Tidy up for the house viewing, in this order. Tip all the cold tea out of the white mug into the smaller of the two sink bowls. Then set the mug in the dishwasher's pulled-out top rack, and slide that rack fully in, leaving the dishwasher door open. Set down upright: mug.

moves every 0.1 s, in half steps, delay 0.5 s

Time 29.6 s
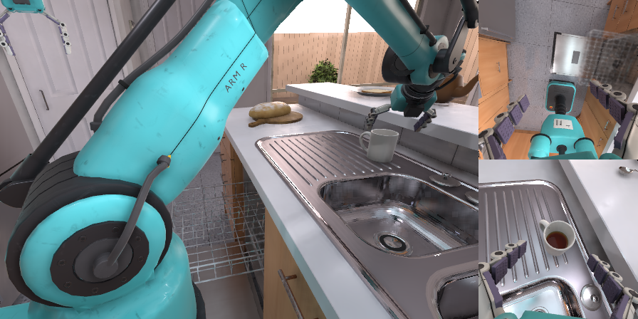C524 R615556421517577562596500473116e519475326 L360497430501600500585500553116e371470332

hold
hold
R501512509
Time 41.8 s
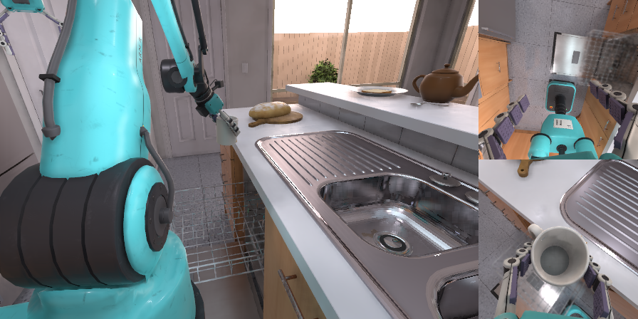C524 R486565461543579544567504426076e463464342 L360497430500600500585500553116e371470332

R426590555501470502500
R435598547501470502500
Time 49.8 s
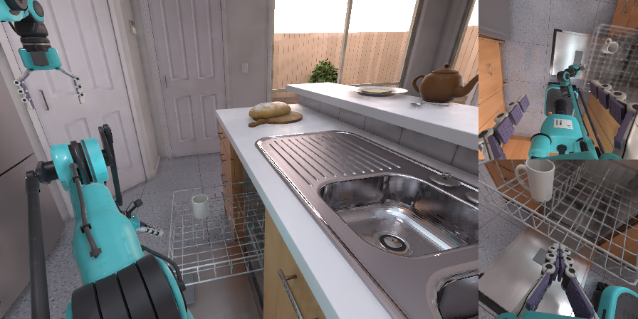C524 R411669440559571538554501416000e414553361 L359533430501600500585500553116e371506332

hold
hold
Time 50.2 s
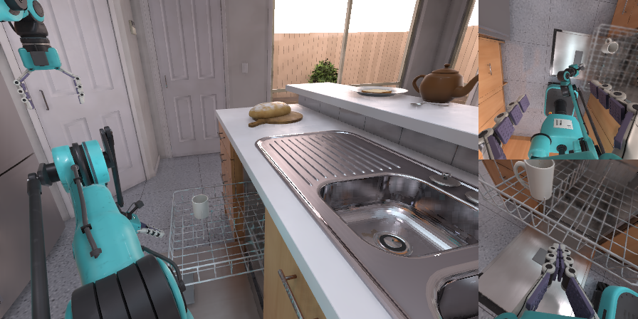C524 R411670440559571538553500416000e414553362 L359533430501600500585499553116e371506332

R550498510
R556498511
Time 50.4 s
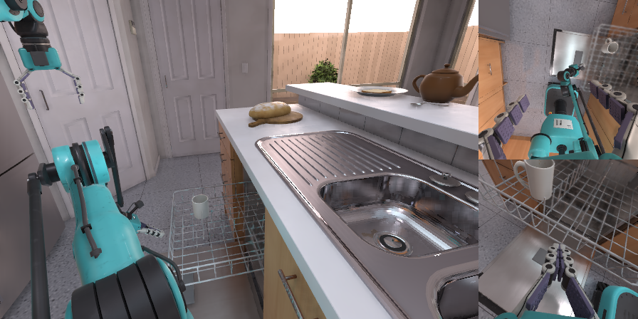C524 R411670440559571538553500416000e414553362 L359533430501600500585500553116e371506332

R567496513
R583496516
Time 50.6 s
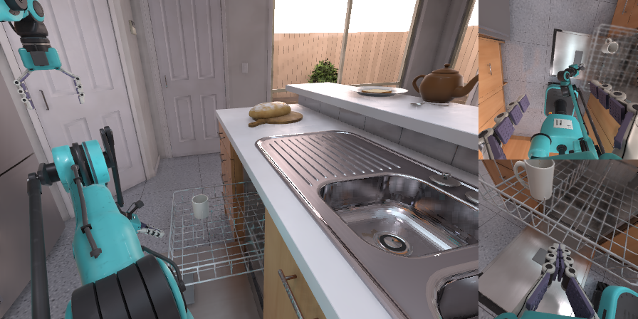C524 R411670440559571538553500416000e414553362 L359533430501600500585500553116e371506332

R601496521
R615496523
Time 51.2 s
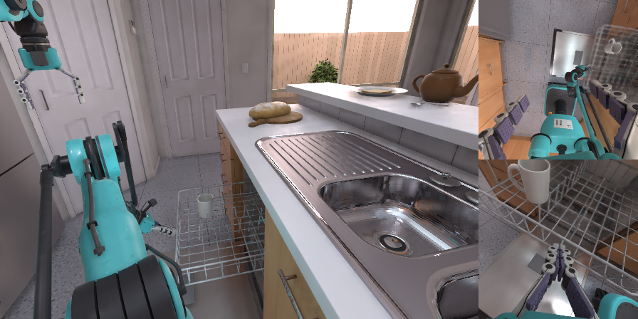C524 R425670443559571538554500416000e420551366 L359533430501600500585499553116e371506332

R625496524
R625496524
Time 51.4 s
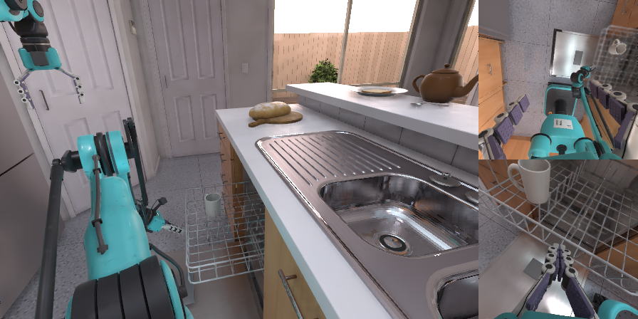C524 R433670445559571538554500416000e426549368 L359533430501600500585499553116e371506332

R624496522
R622496523
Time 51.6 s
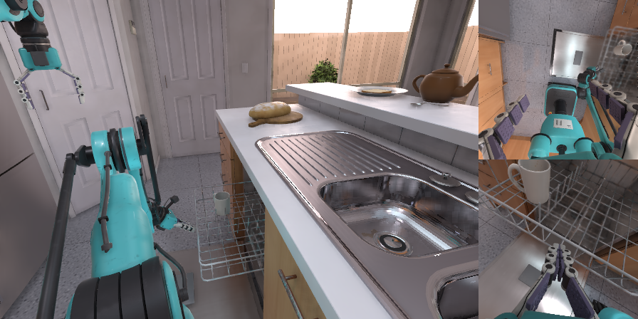C524 R447670448559571538554500416000e432548371 L359533430501600500585499553116e371506332

R623496525
R623496525
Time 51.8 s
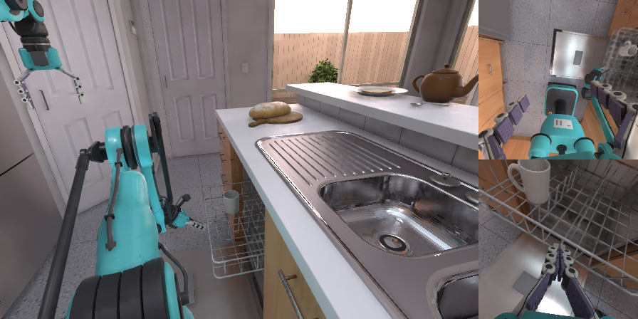C524 R458670450559571538554500416000e438548373 L359533430501600500585499553116e371506332

R625496524
R622496523
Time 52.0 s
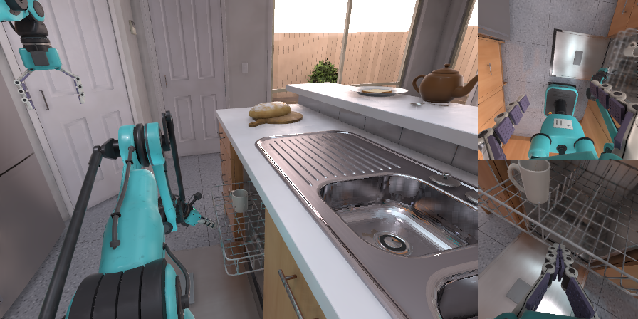C524 R469670453559571538554500416000e445547375 L359533430501600500585499553116e371506332

R614494522
R597496519
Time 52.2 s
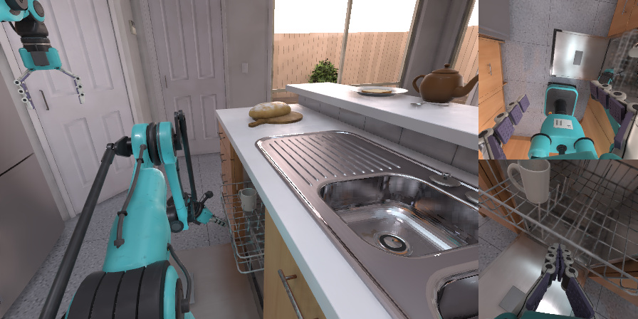C524 R480670455559571538554500416000e452547376 L359533430501600500585499553116e371506332

R575494514
R554496509
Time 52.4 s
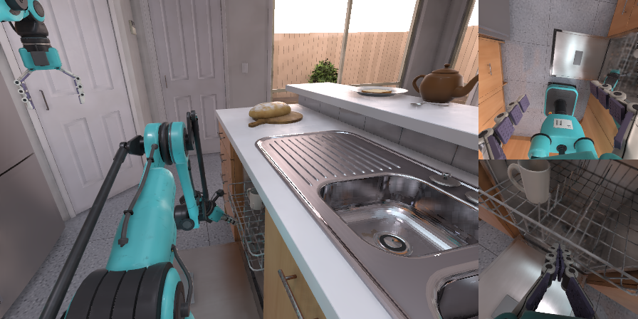C524 R492670457559571538554500416000e458548377 L359533430501600500585500553116e371506332

R538496506
R528496505
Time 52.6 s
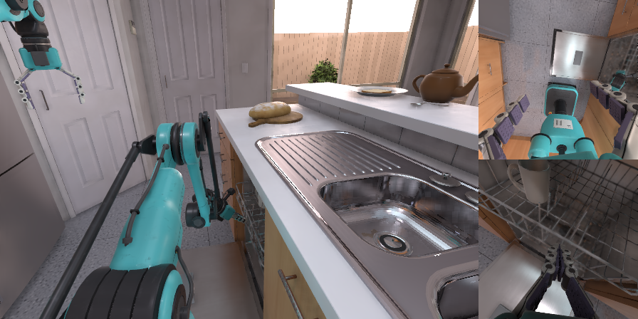C524 R503670460559571538554500416000e465548378 L359533430501600500585500553116e371506332

R517494503
hold
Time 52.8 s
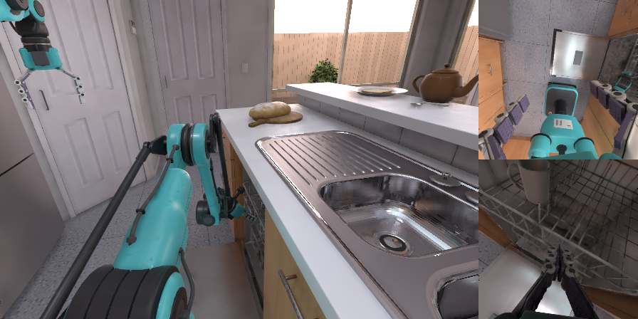C524 R512670462559572538553500416000e471549378 L359533430501600500585500553116e371506332

hold
hold
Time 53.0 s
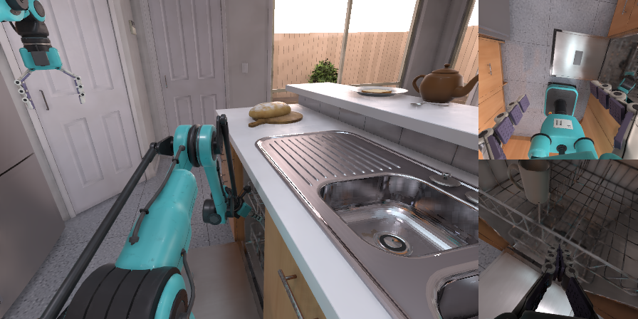C524 R518670463559571538554500416000e474550378 L359533430501600500585500553116e371506332

R492492498502500496500 L501496497
R468490493502500496540
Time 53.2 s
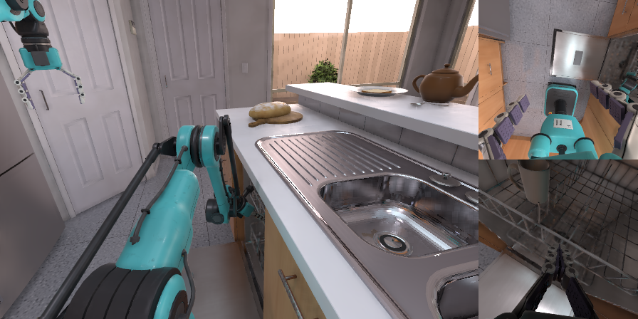C524 R520670463559572538554501416000e475550377 L359533430501600500585500553116e371506332

R436484483502500496540
R407478476501500497540 L499498496
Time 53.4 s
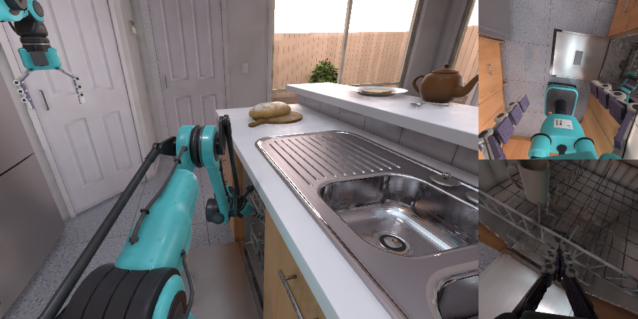C524 R520670463558572537553501415000e475550377 L359533430501600500585500553116e371506332

R393468471500500500540
R389462469500500500540
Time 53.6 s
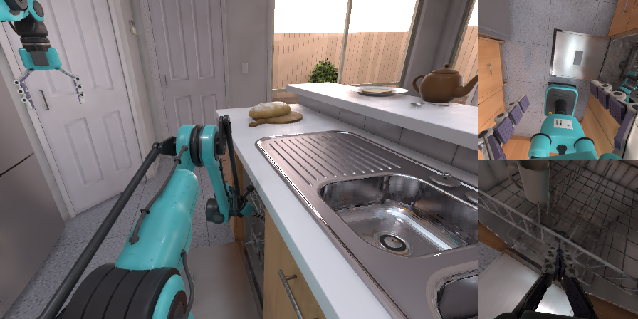C524 R520670463558572537553501415000e475550377 L359533430501600500585500553116e371506332

R397460469500500500540
R407460469500500500540
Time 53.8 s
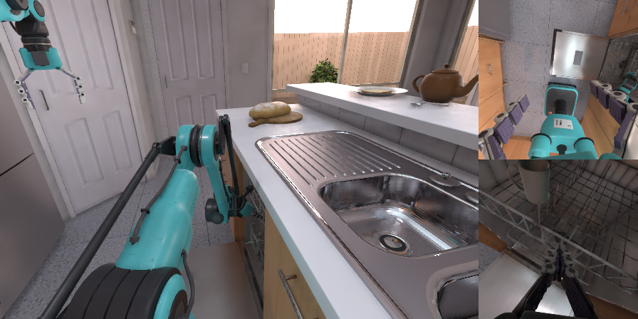C524 R519669463559571538553501415000e474550377 L360533430500600500585500553116e371506332

R428466476500500500524
R449474482
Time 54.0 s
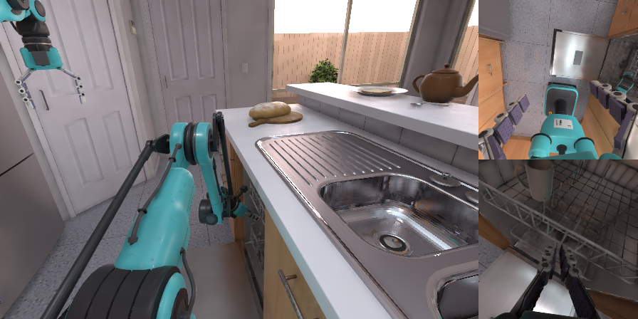C524 R511668461560571538553501415019e470548377 L360533430500600500585500553116e371506332

R474484491
R489490495
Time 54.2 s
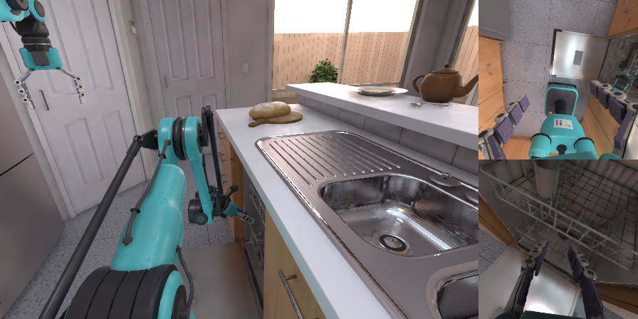C524 R501665458559571538553501415052e464544376 L360533430500600500585500553116e371506332

hold
hold
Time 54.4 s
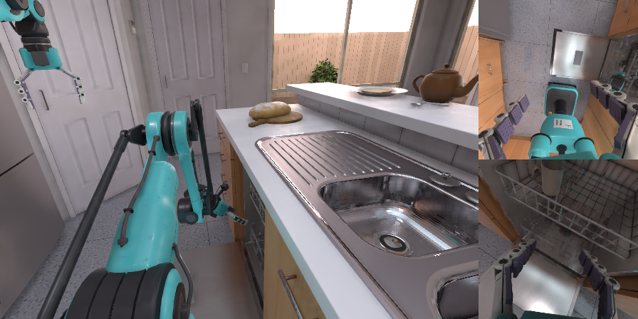C524 R492661456560571538554501416093e459540374 L359533430500600500585500553116e371506332

hold
L498498497
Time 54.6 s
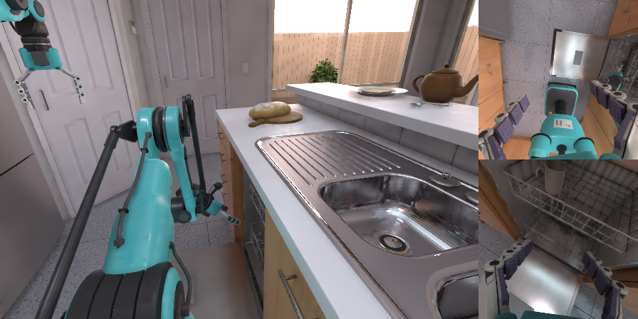C524 R487659454559571538554501416100e456538373 L359533430501600500585500553116e371506332

hold
hold
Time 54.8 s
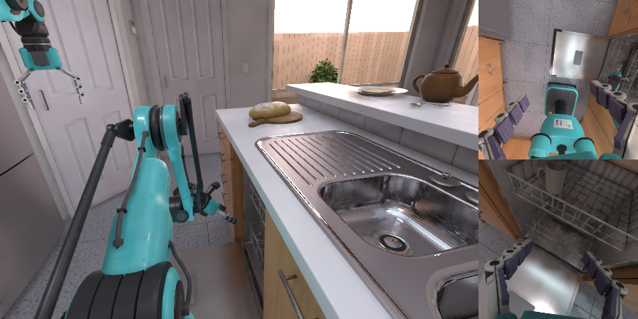C524 R486658453560571538553501415100e455537373 L359533430501600500585500553116e371506332

hold
hold
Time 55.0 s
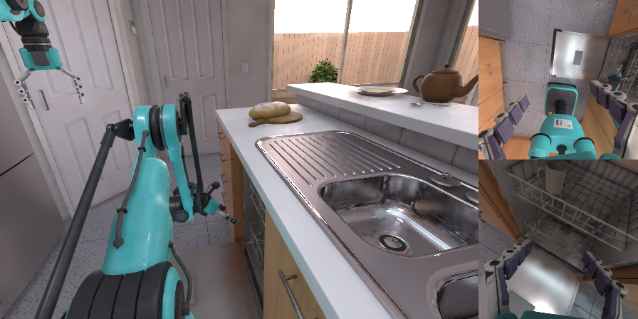C524 R485658453559571538553501415100e455537373 L360533430501600500585500553116e371506332

hold
hold
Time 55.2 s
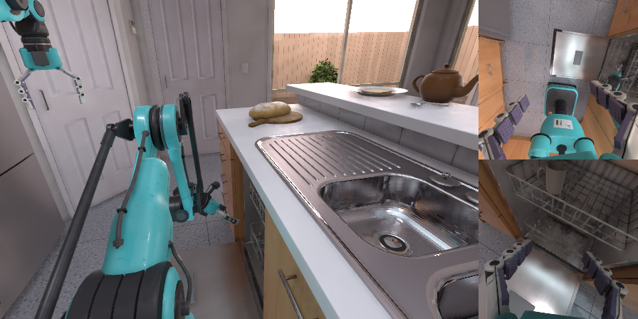C524 R485658453559571538553501415100e455537373 L359533430501600500585500553116e371506332

hold
hold
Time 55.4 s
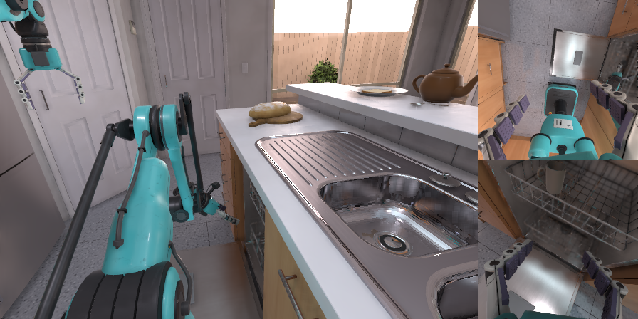C524 R486658453559571538553501415100e455537373 L359533430501600500585500553116e371506332

hold
hold
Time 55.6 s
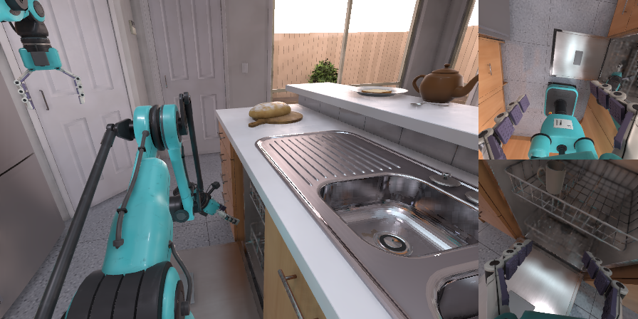C524 R486658453559571538553501415100e455537373 L359533430501600500585500553116e371506332

L501496497
hold
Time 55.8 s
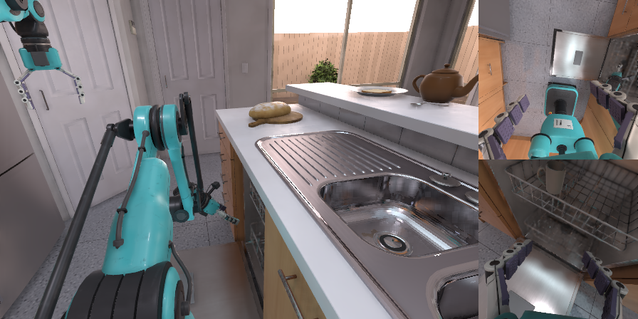C524 R486658453559571538553501415100e455537373 L359533430501600500585500553116e371506332

hold
hold
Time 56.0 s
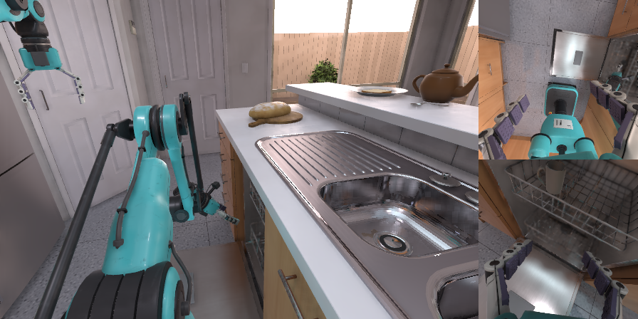C524 R486658453559571538553501415100e455537373 L359533430501600500585500553116e371506332

hold
hold
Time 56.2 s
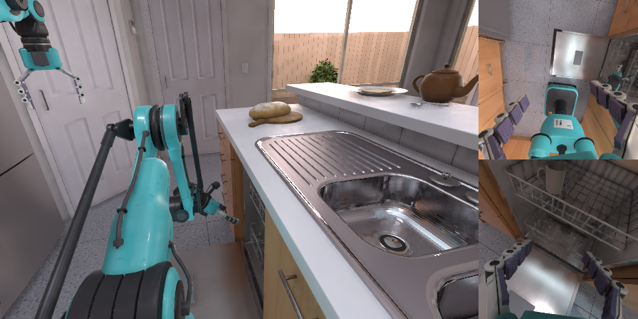C524 R486658453559571538553501415100e455537373 L359533430501600500585500553116e371506332

done
